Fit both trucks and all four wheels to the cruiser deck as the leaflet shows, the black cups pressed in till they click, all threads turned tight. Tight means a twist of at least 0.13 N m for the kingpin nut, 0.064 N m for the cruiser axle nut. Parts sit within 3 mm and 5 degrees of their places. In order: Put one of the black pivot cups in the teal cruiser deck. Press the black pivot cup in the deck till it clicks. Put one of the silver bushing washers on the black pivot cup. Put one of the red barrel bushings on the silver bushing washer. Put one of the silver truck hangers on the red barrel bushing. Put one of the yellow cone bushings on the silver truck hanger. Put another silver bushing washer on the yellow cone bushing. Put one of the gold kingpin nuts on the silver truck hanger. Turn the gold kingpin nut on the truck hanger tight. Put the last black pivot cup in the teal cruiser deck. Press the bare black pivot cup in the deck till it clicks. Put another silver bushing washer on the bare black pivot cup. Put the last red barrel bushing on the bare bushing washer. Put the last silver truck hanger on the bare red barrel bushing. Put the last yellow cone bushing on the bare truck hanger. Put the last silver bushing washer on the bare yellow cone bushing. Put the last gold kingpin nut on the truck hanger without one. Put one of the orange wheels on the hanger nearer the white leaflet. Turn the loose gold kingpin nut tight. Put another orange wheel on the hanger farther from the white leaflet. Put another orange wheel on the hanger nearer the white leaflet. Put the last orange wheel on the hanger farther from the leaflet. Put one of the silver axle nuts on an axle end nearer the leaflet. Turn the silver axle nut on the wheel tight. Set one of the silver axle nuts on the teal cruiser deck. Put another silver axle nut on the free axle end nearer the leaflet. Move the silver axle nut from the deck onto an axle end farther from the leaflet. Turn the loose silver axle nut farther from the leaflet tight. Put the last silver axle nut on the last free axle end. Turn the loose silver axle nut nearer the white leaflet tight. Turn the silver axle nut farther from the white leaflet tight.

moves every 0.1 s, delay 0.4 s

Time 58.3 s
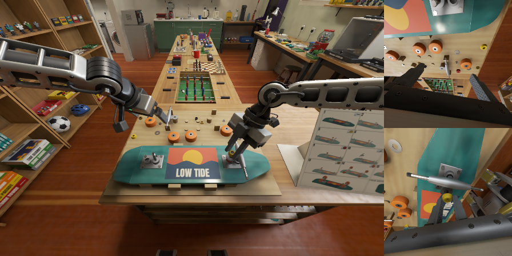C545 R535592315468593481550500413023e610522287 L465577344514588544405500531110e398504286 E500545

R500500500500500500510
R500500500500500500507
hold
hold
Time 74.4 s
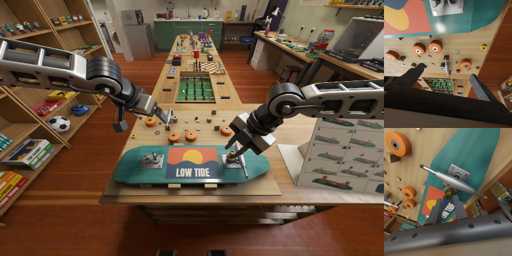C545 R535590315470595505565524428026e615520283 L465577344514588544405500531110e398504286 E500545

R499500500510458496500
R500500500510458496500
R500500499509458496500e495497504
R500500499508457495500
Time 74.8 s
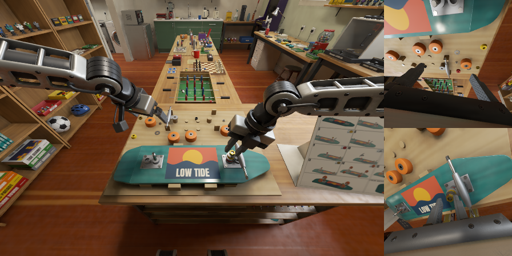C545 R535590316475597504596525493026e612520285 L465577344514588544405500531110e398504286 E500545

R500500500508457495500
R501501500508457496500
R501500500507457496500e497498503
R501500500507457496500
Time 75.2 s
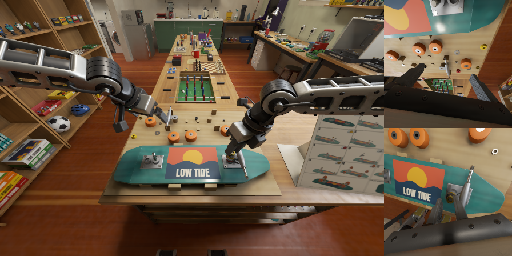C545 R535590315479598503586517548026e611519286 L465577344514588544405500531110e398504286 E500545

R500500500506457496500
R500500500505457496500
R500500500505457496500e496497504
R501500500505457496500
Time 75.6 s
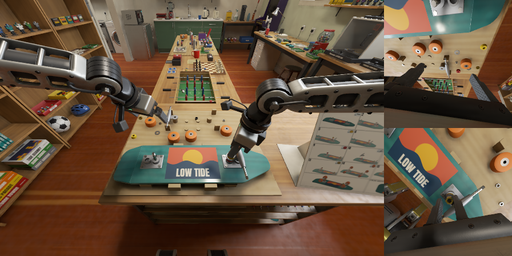C545 R535590315483599502540504591026e609519288 L465577344514588544405500531110e398504286 E500545

R501500500504457496500
R500500500504457497500
R500500500503457497500e496497503
R501500500502456496500
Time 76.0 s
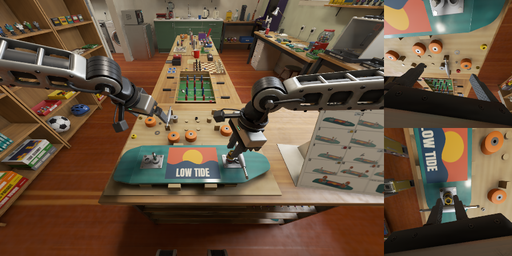C545 R535590315489599502469495595026e607518290 L465577344514588544405500531110e398504286 E500545

R501499500502456496500
R500499500502457497500
R500500500501457497500
R501500500501456497500e495496503
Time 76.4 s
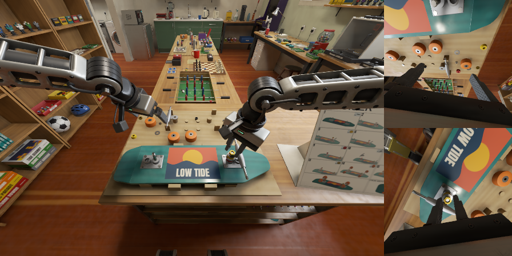C545 R536590315492600501423493563026e606518291 L465577344514588544405500531110e398504286 E500545

R501500500500459497500
R500500500500475498500
R500500500500491499500
hold
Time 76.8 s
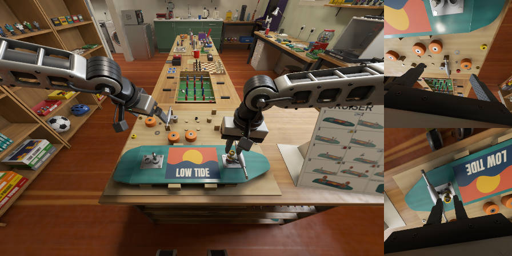C545 R536590315497600500400497503026e604518293 L465577344514588544405500531110e398504286 E500545

hold
R500506501
R500510502
R501508501
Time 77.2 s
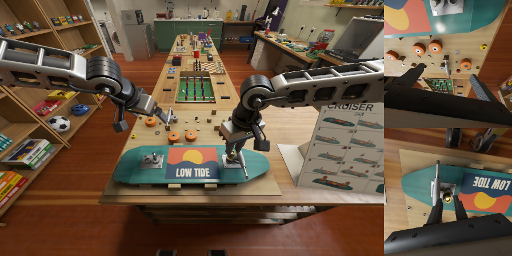C545 R536590315500600500407500464026e602517294 L465577344514588544405500531110e398504286 E500545

R500503501500500500474
R500500500
hold
hold
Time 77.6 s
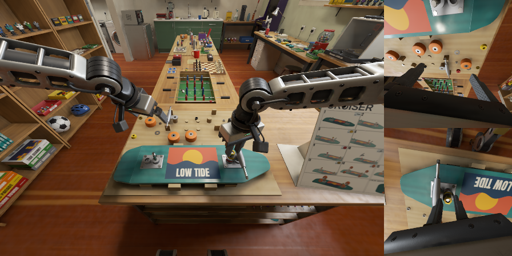C545 R536593316500600500407500464026e602518294 L465577344514588544405500531110e398504286 E500545

R500500500500504500500
R500500501500523500500
R500500501500543500500
R500500500500553500500e500498500
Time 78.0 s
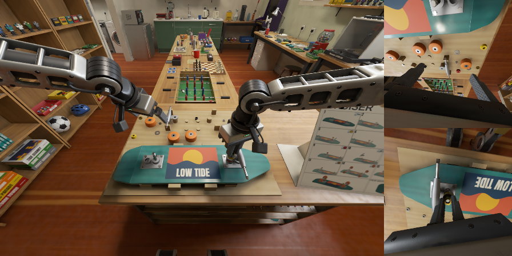C545 R536593316500600500407500464016e602519294 L465577344514588544405500531110e398504286 E500545

R500500500501555500500
R499500500501555500500
R499500500500555501500e501498499
R499500500500555501500
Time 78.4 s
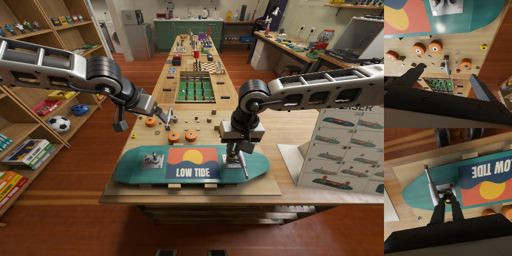C545 R536593316500600500401501517016e602519294 L465577344514588544405500531110e398504286 E500545

R499500501500555500500
R499500501501555500500
R499500501501555500500e499497500
R499500501501555501500
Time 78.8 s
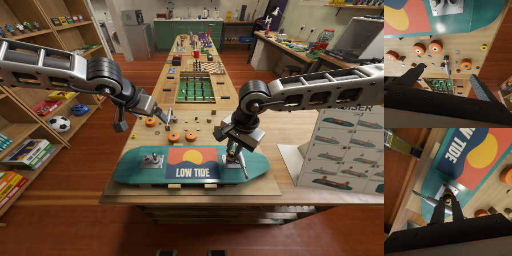C545 R536593316500600500446500584016e602518294 L465577344514588544405500531110e398504286 E500545

R499500501501555500500
R499500502500555500500e498497501
R499500502501555500500
R499500502501555500500
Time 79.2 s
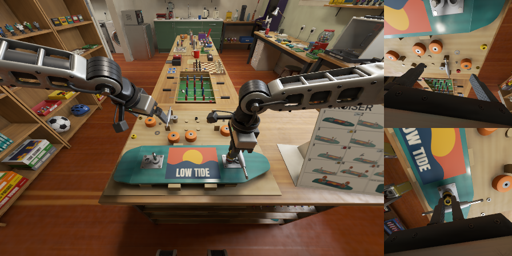C545 R537593316501600500514500599016e602518294 L465577344514588544405500531110e398503286 E500545

R499500502501555500500
R499500502501555500500e499496500
R499500502501555500500
R500500502501555500500
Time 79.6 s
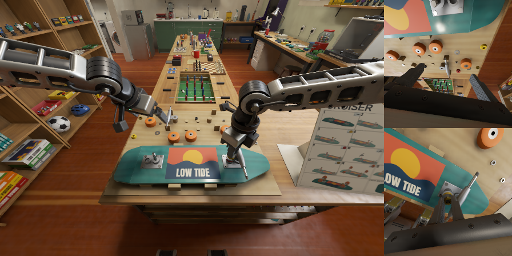C545 R536593316500600500582500557016e602517294 L465577344514588545405500531110e398504286 E500545

R500500502501555500500e499497500
R500500502501555500500
R500500502501555500500
R500500502500555500500e499496500
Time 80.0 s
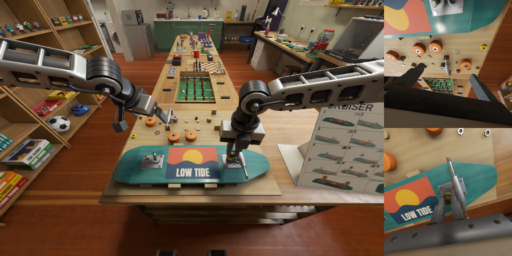C545 R536593316500600499598500478016e601516294 L465577344514588544405500531110e398504286 E500545

R500500502500552500500
R500500502501533499500
hold
hold
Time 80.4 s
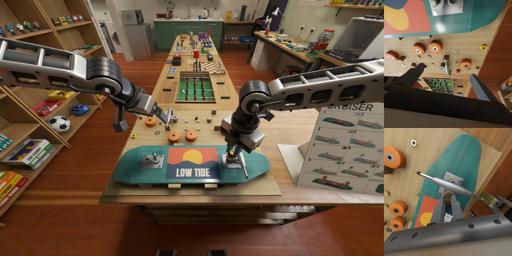C545 R536593316500600500551500414016e601516294 L465577344515588544405500531110e398504286 E500545

R501500502500500500500
hold
hold
R501500502500499500510
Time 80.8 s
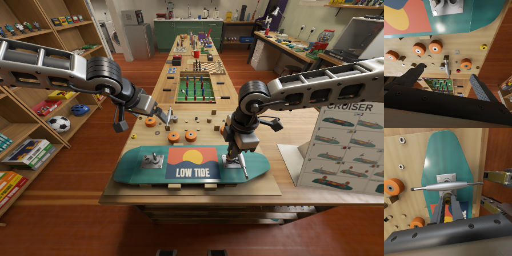C545 R536593316500600500514500401016e601515294 L465577344514588544405500531110e398504286 E500545

R500500502500499500507
R500500500500496500500
R500500499500476500500
R500500500500454500500
R500500500500444500500e500501500
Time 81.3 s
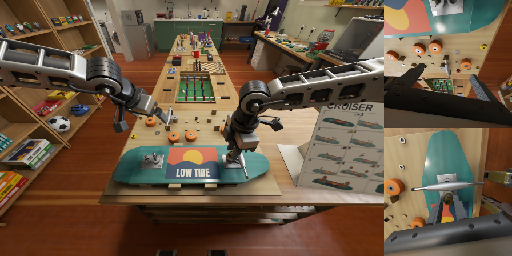C545 R536593316500600500514500401024e601515294 L465577344514588544405500531110e398504286 E500545

R500500500500442500500
R500500500501441500500
R500500500501441500500e500501500
R500500500500442500500
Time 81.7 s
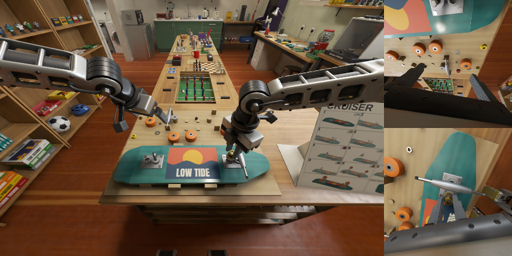C545 R536593316500600500556500417023e601516294 L465577344514588544405500531110e398504286 E500545

R500500500500442500500
R500500500500442500500
R500500500500442500500e500500500
R500500500500441500500
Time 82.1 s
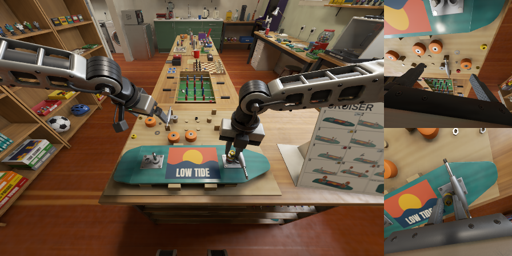C545 R536593316500600500600500490023e601516294 L465577344514588544405500531110e398504286 E500545

R500500500500441500500
R500500500500442500500e500501500
R500500500500442500500
R500500500500442500500
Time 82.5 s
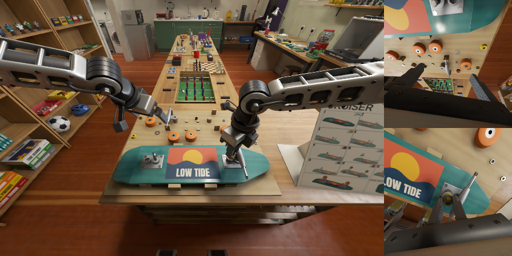C545 R536593316500600500564500577023e602517294 L465577344515588544405500531110e398504286 E500545

R500500500500442500500e500500500
R501500500500442500500
R500500500500441500500
R500500500500441500500
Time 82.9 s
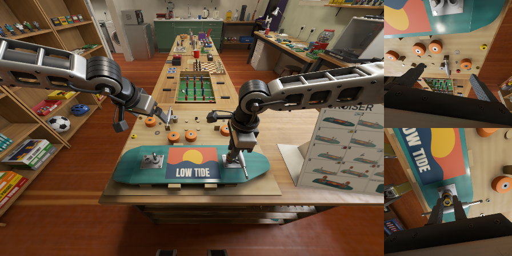C545 R536593316500600500493500600023e602517294 L465577344515588544405500531110e398504286 E500545

R500500500500442500500e500500500
R500500500500442500500
R500500500500442500500
R500500500500442500500e500500500
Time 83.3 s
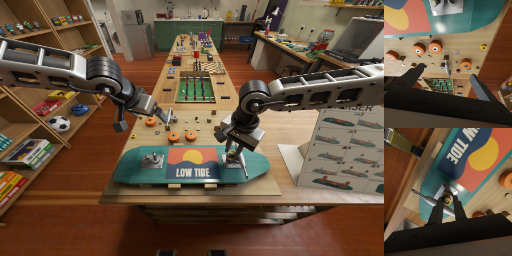C545 R536593316500600500413500549023e602519294 L465577344515588544405500531110e398504286 E500545

R500500500500445500477
R500500500500465500500
hold
hold
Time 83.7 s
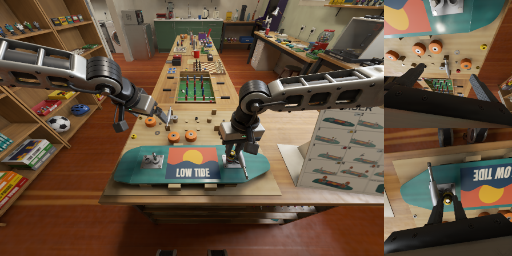C545 R536593316500600500403500476023e602519294 L465577344515588544405500531110e398504286 E500545

R500500500500504500500
R500500500500524500500
R500500500500546500500
R500501500500556500500e499497500
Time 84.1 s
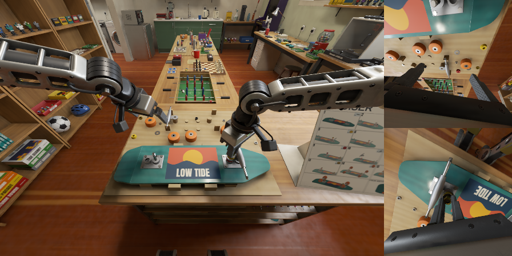C545 R536593316500600500421500438016e603519294 L465577344515588544405500531110e398504286 E500545

R500501500500558500500
R500500500500559500500
R499500500500559500500
R499500500500558500500e498497501
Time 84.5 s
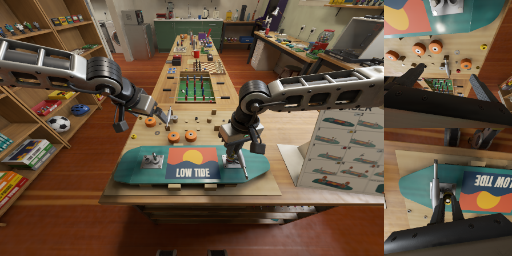C545 R536593316500600500402500480016e602520294 L465577344514588544405500531110e398504286 E500545

R499500500500558500500
R499500500500558500500
R498500501500558500500e498498501
R498500501501559500500
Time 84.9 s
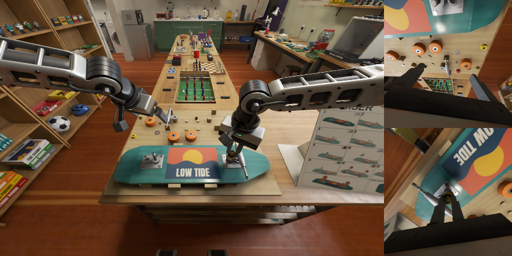C545 R536593316500600500422500562016e602519294 L465577344514588544405500531110e398504286 E500545

R498500501501559500500
R498500501501558501500e499498500
R498500502501558501500
R498500502501558500500
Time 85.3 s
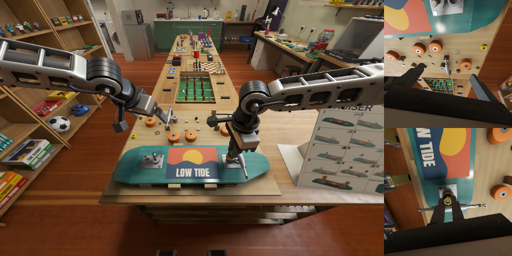C545 R537593316501600500508500600016e602518294 L464577344514588544405500531110e398504286 E500545

R498500502501559500500e498498501
R499500503501559500500
R499500503501558500500
R499500503501558500500e499496500
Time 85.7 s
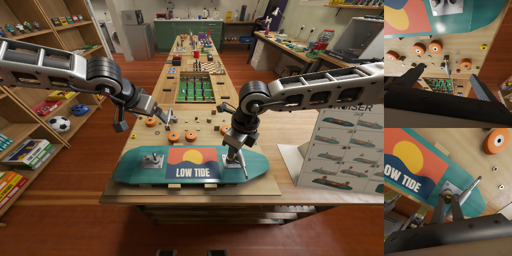C545 R537593316500600499575500567016e602517294 L465577344514588545405500531110e398504286 E500545

R500500503501559500500
R500500503501559500500
R500500503501558500500e497498501
R500500503501558499500
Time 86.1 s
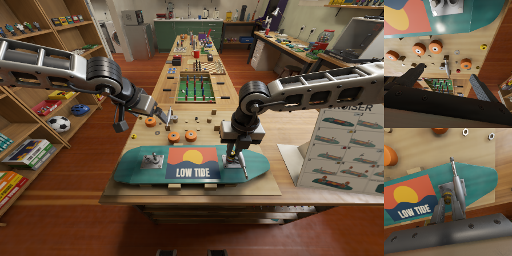C545 R536593315500600499599500486016e602517294 L465577344514588545405500531110e398504286 E500545

R501500502501555499500
R501500502500535500500
hold
hold
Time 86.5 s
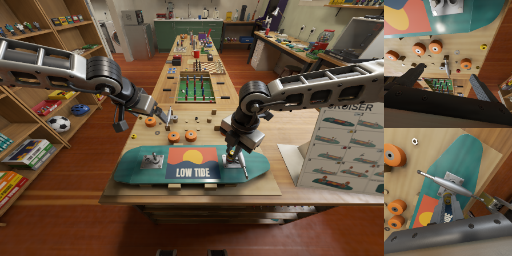C545 R536593316500600500553500415016e601516294 L465577344514588545405500531110e398504286 E500545

hold
R501500502501500499510
R501500502501500499507
hold
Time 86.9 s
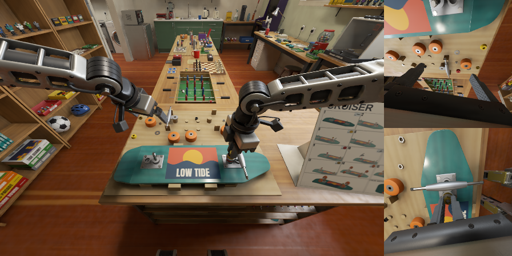C545 R536593316500600500514500401016e601516294 L465577344515588544405500531110e398504286 E500545

hold
R500500499500487500500e499497500
R500500500499464500500
R500500500499447500500
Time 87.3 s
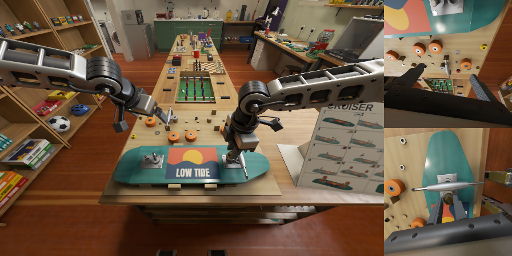C545 R536593316500600500513500401023e601515294 L465577344514588544405500531110e398504286 E500545

R500500500500442500500
R500500500500442500500e502499499
R500500500500442500500
R500500500500441500500
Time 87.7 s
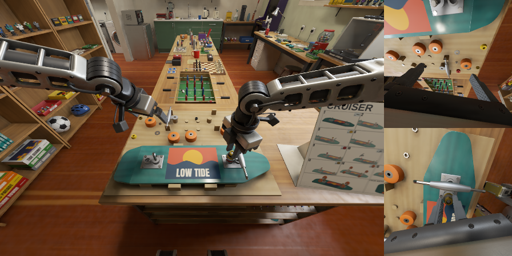C545 R536594316500600500547500412023e601515294 L465577344515588544405500531110e398504286 E500545

R500500500500441500500
R500499500500442500500e500501500
R500500500500442500500
R500500500500442500500
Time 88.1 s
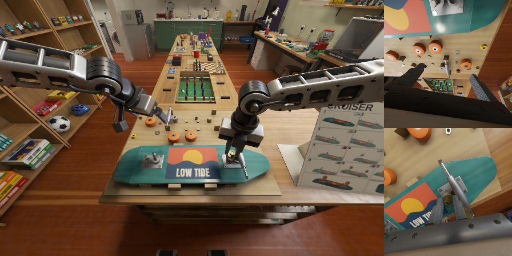C545 R536593316500600500598500479023e601516294 L465577344515588544405500531110e398504286 E500545

R500500500500442500500e500500500
R500500500500442500500
R500500500500441500500
R500500500500441500500
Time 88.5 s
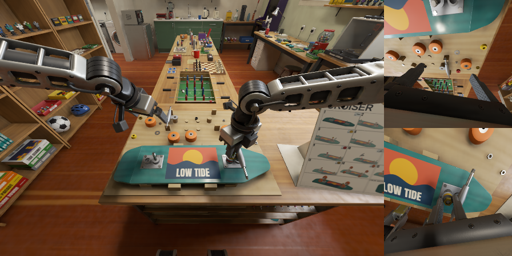C545 R536593316500600500579500561023e602517294 L465577344515588544405500531110e398504286 E500545

R500499500500442500500e499499500
R500500500500442500500
R500500500500442500500
R500500500500442500500
